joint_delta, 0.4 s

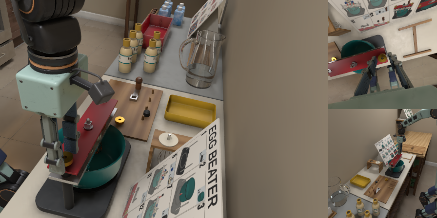R joints -4 24 -24 99 11 59 157, 498 -131 1004, 1 0 -100, -4 -100 0, 41. Torso joints 342. Base. Camera 672 -449 1380, -3 81 -59, 98 15 15

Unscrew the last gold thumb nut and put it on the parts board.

R397525365502569512650500 T499 B500500500
